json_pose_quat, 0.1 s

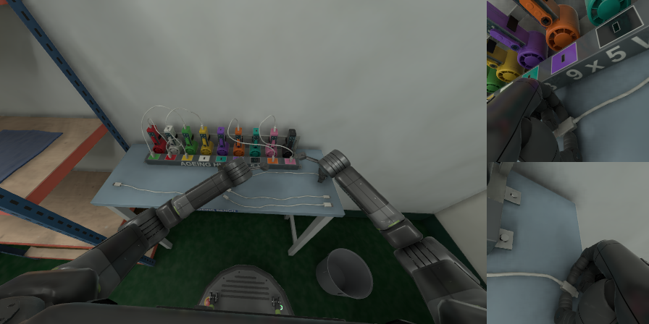R 521 -315 -4, -5 -9 -99, 87 -49 0, 5, tips 18 33 106, 18 61 107, 6 44 74, -10 40 66, -21 39 60. L 488 77 -4, -3 9 -100, -94 -34 -1, 8, tips 17 -31 106, 18 -63 107, 6 -43 74, -10 -40 67, -22 -39 60. Base. Camera 90 3 580, 65 4 -76, 5 -100 0
{"right": {"position": [0.521, -0.315, -0.004], "rotation": [0.028, 0.862, 0.504, -0.045], "gripper": 0.005, "thumb": [0.018, 0.033, 0.106], "index": [0.018, 0.061, 0.107], "middle": [0.006, 0.044, 0.074], "ring": [-0.010, 0.040, 0.066], "little": [-0.021, 0.039, 0.060]}, "left": {"position": [0.488, 0.077, -0.004], "rotation": [0.031, -0.818, 0.573, 0.038], "gripper": 0.008, "thumb": [0.017, -0.031, 0.106], "index": [0.018, -0.063, 0.107], "middle": [0.006, -0.043, 0.074], "ring": [-0.010, -0.040, 0.067], "little": [-0.022, -0.039, 0.060]}, "base": [0.000, 0.000, 0.000]}

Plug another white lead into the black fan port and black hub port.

{"right": {"position": [0.521, -0.315, -0.005], "rotation": [0.026, 0.862, 0.504, -0.046], "gripper": 0.001, "thumb": [0.018, 0.037, 0.106], "index": [0.019, 0.058, 0.108], "middle": [0.006, 0.044, 0.073], "little": [-0.021, 0.039, 0.059]}, "left": {"position": [0.487, 0.077, -0.006], "rotation": [0.031, -0.818, 0.574, 0.039], "gripper": 0.004, "thumb": [0.017, -0.035, 0.106], "index": [0.018, -0.060, 0.108], "ring": [-0.010, -0.040, 0.066], "little": [-0.021, -0.039, 0.060]}}
